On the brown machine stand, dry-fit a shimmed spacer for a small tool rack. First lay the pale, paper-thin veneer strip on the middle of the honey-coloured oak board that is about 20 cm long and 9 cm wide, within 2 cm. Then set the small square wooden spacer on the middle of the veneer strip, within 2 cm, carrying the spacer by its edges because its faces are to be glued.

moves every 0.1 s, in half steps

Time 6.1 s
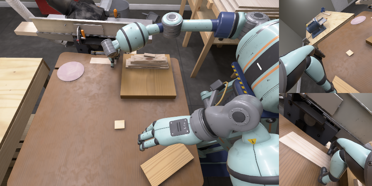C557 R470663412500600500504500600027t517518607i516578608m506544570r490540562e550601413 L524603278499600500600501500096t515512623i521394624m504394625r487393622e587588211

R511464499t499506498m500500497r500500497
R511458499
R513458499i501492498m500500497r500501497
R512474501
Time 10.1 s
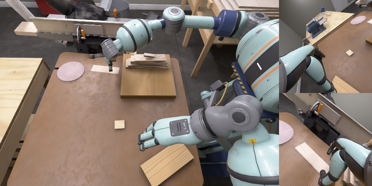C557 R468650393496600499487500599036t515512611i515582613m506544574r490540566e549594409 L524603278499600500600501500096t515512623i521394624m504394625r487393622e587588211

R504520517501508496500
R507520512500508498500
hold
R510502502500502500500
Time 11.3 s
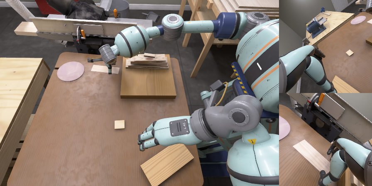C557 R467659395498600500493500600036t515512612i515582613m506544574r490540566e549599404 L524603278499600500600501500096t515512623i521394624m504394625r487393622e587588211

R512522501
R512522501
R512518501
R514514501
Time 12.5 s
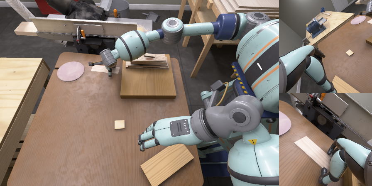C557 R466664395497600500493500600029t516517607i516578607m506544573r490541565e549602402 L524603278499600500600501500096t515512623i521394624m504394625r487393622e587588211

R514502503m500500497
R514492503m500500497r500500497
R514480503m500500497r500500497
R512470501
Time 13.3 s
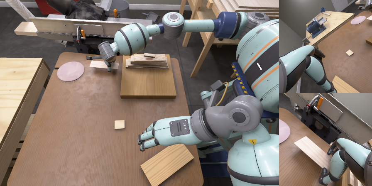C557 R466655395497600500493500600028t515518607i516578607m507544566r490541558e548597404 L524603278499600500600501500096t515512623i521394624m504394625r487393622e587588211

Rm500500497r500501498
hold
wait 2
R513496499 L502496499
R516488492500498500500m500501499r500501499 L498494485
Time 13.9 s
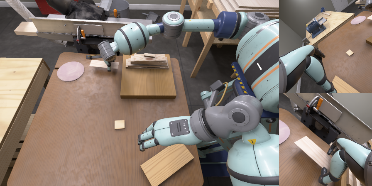C557 R467654395498600500493500600028t516518607i516578607m507544563r490542556e548596404 L524603278499600500600501500096t515512623i521394624m504394625r487393622e587588211

R521476481500494502500 L489492468
R528462464497488503500 L483488451500500498500
R535454449497486503500 L481486437
R543454434497484503500 L476484430
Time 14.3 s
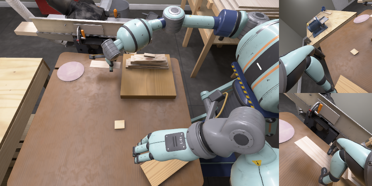C557 R471647388495600499485501599029t516518607i516578607m507545563r490543556e549592410 L520601269500600500600500500096t515512623i521394624m504394625r487393622e592588208

R550458424497482503500 L475484428
R553470418495480503500 L476484430
R554480416495480503500 L479486435
R556488417495480503500e497488472 L481490450
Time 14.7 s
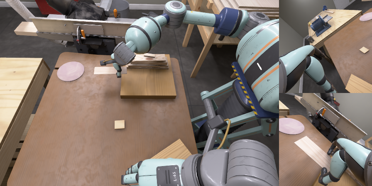C557 R481641371493600495471502596029t516518607i516578607m507545562r490543555e549588411 L514598254501600500600499500096t515512623i521394624m504394625r487393622e596589205

R556496415495480503500 L488492464
R556498415495480503500 L497494481
R556500415495482503500e496498460 L501496494
R556500417495482503500e497488456
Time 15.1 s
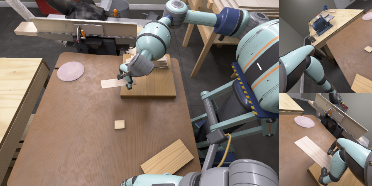C557 R493640352491599491457504590029t516518607i516578607m507545562r490543555e549585407 L512597249500600500600500500096t515512623i521394624m504394625r487393622e597589205

R556500417496480501500e497494454
R556502415496480501500
R556502415495480503500
R554500415493482502500
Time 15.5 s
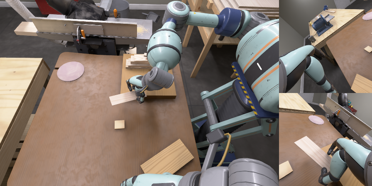C557 R504641334490599486444506583029t516518607i516578607m507545562r490543555e549583398 L512597249500600500600500500096t515512623i521394624m504394625r487393622e597589205

R554500415494482500500
R556502415494480500500
R556502415495480503500e503522447
R554502416495480503500e504524441
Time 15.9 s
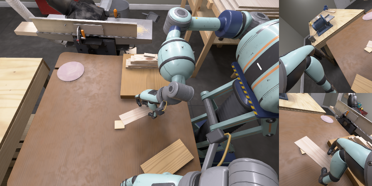C557 R514641318492598482434508575029t516518607i516578607m507545562r490543555e549585387 L512597249500600500600500500096t515512623i521394624m504394625r487393622e597589205

R554502416494480500500e507520440
R554504416494482500500e510516443
R556506417493482502500e513514441
R558510417493480502500e514518444
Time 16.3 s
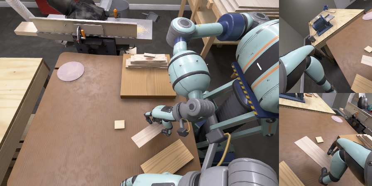C557 R527643297494597476423510563029t516518607i516578607m507545562r490543555e552587374 L512598249500600500600500500096t515512623i521394624m504394625r487393622e597589205

R557514419494480500500e516520444
R550518430496484501500e516524452
R544518441496486501500e514522458
R535514459496488499500
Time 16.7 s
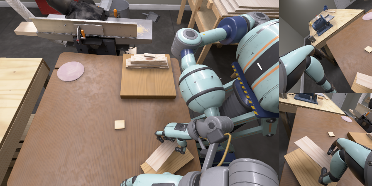C557 R537646283496596473416512553029t516518607i516578607m507545562r490543555e555590362 L512597249500600500600500500096t515512623i521394624m504394625r487393622e597588205

R523510473
R514508487498496500500
hold
R501498502500500502500
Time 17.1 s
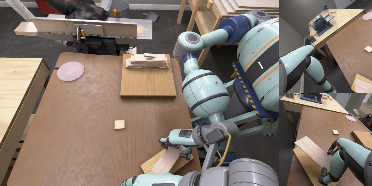C557 R540648277498596471414513549029t516518607i516578607m507545562r490543555e557591360 L512597249500600500600500500096t515512623i521394624m504394625r487393622e598588205

hold
hold
hold
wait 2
L506496501
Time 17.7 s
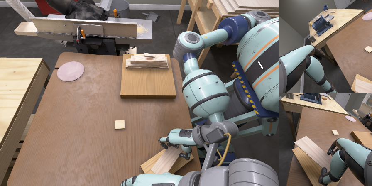C557 R540648278497596471414512549029t516518607i516578607m507545562r490543555e556591360 L512597249500600500600500500096t515512623i521394624m504394625r487393622e598588205

R504498501
hold
hold
hold
R504512499e497520503 Le476510513
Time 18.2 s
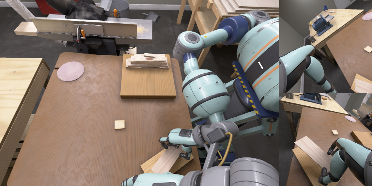C557 R540648278497596471414512549029t516518607i516578607m507545562r490543555e556591360 L513597249500600500600500500096t515512623i521394624m504394625r487393622e598588205

R504526499e500542502
R506532500e500550502
R504526499e501540504
R506524501e501534504 Le481504510
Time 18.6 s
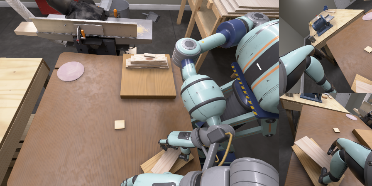C557 R541654277497596471414512549029t516518607i516578607m507545562r490543555e557598360 L512597249500600500600500500096t515512623i521394624m504394625r487393622e598588205

R506520501e500532506
R504518501e500532506
R500510500e500524506
R502508500
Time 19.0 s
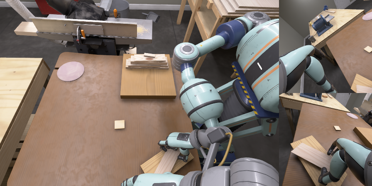C557 R541658277497596471414512549028t516518607i516577607m507545562r490543555e557604360 L512597249500600500600500500096t515512623i521394624m504394625r487393622e597589205

R504506501
hold
Ri501495499
Rt500502500i500498500
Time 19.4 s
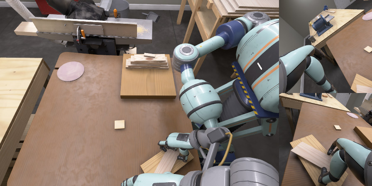C557 R541659277497596471414512549028t516518607i516578607m507545562r490543555e557604360 L513597249500600500600500500096t515512623i521394624m504394625r487393622e597589205

R502496500t500499500i500501500
R502494500
R504494501t500499500i500501501
Rt499495504i499503505m500499504r500499503
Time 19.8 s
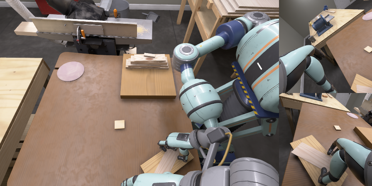C557 R541658278497596471414512549029t516518607i516578608m507545562r490543555e557604360 L512597249500600500600500500096t515512623i521394624m504394625r487393622e597589205

Ri499502504m500498507r500499505
R502498500m500499508r500499505
Ri500501500m500500506r500499505
Rr500498504
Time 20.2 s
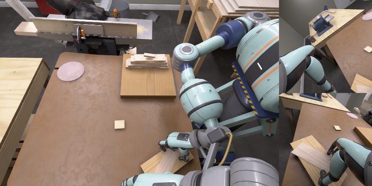C557 R541658278497596471414512549034t515513611i515580611m507543571r490542561e557604360 L513597249500600500600500500096t515512623i521394624m504394625r487393622e597589205

hold
hold
R502500499r500500501
hold
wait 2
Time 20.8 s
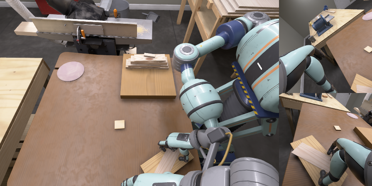C557 R541658277497596471414512549034t515513611i515581611m507544572r490540564e557604360 L513597249500600500600500500096t515512623i521394624m504394625r487393622e597589205

R501482502t500499501i500502502
R494462507
R473448518504492501500m500500501
R451444531508484500500m500500502r500500501
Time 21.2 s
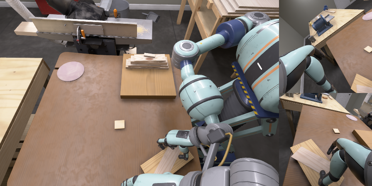C557 R538651279497596472413512547036t515512612i515583613m507544572r490540564e556600362 L513597249500600500600500500096t515512623i521394624m504394625r487393622e597589205

R432456543510480500500i500499500
R422472549512476503500r500500501 L502498500
R417486553514474503500e482492555
R414494555514472503500
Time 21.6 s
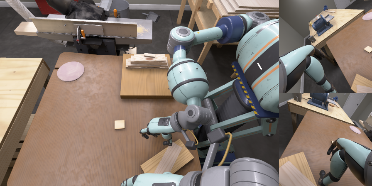C557 R521645289500598481406506532036t516512612i515582613m507544574r490540565e551593373 L512597249500600500600500500096t515512623i521394624m504394625r487393622e597589205

R415504553514472503500
R415506553514474503500
R417512553514474503500
R419518552512474503500
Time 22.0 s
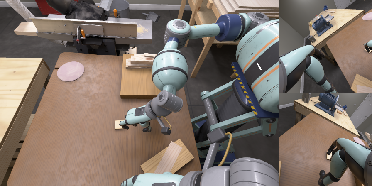C557 R502647301501600491401502513036t516512612i515582613m507544574r490540566e549592383 L512597249500600500600500500096t515512623i521394624m504394625r487393622e597589205

R424526549512474503500
R434530543512476503500e501538513
R451526533507482504500e501548504
R472520522505488503500e502536499
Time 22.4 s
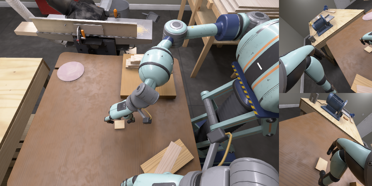C557 R487652310500600499400500496036t515512612i515582613m507544574r490540566e549597388 L512597249500600500600500500096t515512623i521394624m504394625r487393622e597589205

R489512510e501522486
hold
hold
R506498501
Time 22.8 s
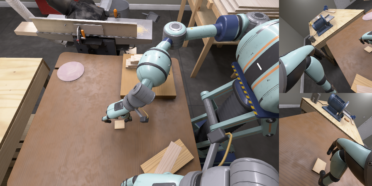C557 R485654311499600500400499493036t515512612i515582613m507544574r490540566e549598388 L512597249500600500600500500096t515512623i521394624m504394625r487393622e597589205

hold
R504500501
R507510498
R509520496
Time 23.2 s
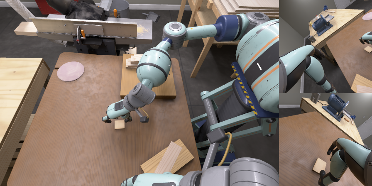C557 R485655311499600500400499494036t515512612i515582613m507544574r490540566e549599388 L512597249500600500600500500096t515512623i521394624m504394625r487393622e597589205

R511526499
R510526500
R508524500
R506522500
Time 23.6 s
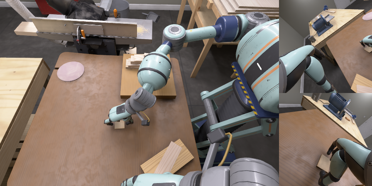C557 R486661311499600500400499494036t515512612i515582613m507544574r490540566e549602388 L512597249500600500600500500096t515512623i521394624m504394625r487393622e597589205

R504522501
R504518501
R504516501
Rt500502498i500498498
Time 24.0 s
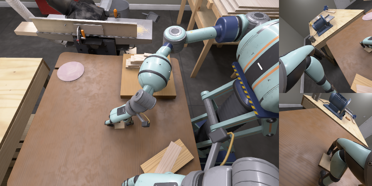C557 R486663310499600500400499494036t515512611i515582612m507544574r490540566e549603387 L513597249500600500600500500096t515512623i521394624m504394625r487393622e597589205

Rt501505495i501494495
Rt501505496
Rt501504498i501495498
Rt501505500i501495500
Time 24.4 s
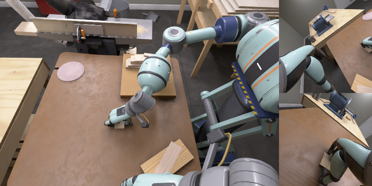C557 R486664310499600500400499494028t515517606i516577607m507544574r490540566e549604387 L512597249500600500600500500096t515512623i521394624m504394625r487393622e597589205

Rt501505500
Rt501500500i500499500
Rt500502499i500498499m500500499
Rt500504499i500495499m500500497r500500497
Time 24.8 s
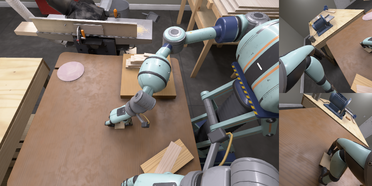C557 R486664310499600500400499494026t516518606i516575607m507544574r490540566e549604387 L513597249500600500600500500096t515512623i521394624m504394625r487393622e597589205

Rt501506499i501494499
Rm500500497r500500497
R506494501t501506499i501494499m500500497r500500497
R506482501m500500497
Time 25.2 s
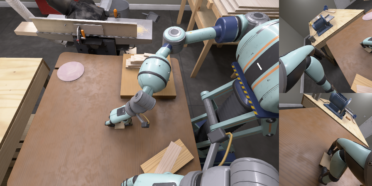C557 R486664311499600500400499494025t516519606i517575607m507544570r490541562e549603387 L513597249500600500600500500096t515512623i521394624m504394625r487393622e597589205

R504472501m500500497r500500497
R504466501
R504460501t500506499m500500497r500501497
R504458501
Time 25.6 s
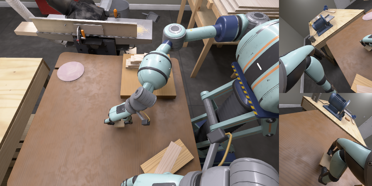C557 R486658311499600500400499493025t516519606i517575607m507544567r490541559e549600388 L512597249500600500600500500096t515512623i521394624m504394625r487393622e597589205

R504472501
Rm500501498r500501498
hold
hold
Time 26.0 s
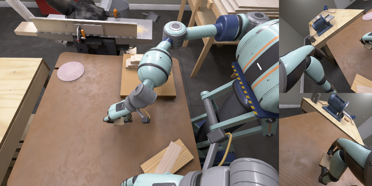C557 R486654311499600500400499494025t516519606i517575607m507545564r490542556e549598388 L512597249500600500600500500096t515512623i521394624m504394625r487393622e597589205

R516488492500492500500
R532478479500484500500
R548468465500476500500
R561466455500470500500
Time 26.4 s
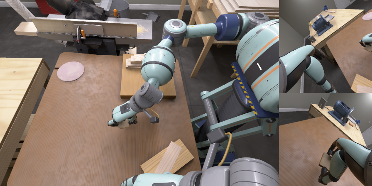C557 R493650305499600500402499480025t516519606i517575607m507545564r490542556e549596389 L512597249500600500600500500096t515512623i521394624m504394625r487393622e597589205

R568468449500466500500
R571474448500464498500e502506484
R571482446500464498500
R573488446500464500500
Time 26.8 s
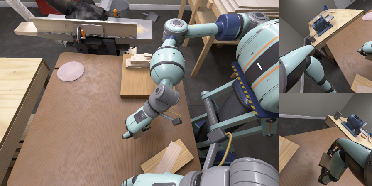C557 R506645295500600500409500458025t516519606i517575607m507545564r490542556e549594387 L512597249500600500600500500096t515512623i521394624m504394625r487393622e597589205

R574492444500464500500
R574496444500466500500
R574502444500466500500
R573508446500464498500
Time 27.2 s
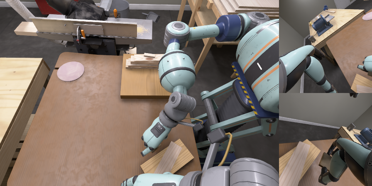C557 R523645282499600500426500433025t516519606i517575607m507545564r490542556e549594382 L512597249500600500600500500096t515512623i521394624m504394625r487393622e597589205

R571514448500466498500
R565518452500468500500
R553518462498474500500
R537516474498482500500
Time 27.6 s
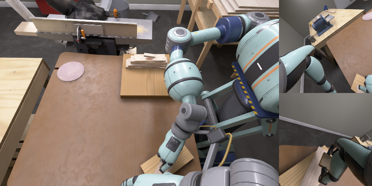C557 R535648273499600500440500420025t516519606i517575607m507545564r490542556e551596376 L512597249500600500600500500096t515512623i521394624m504394625r487393622e597589205

R519508488
R507502498500498500500
hold
hold
R504510501
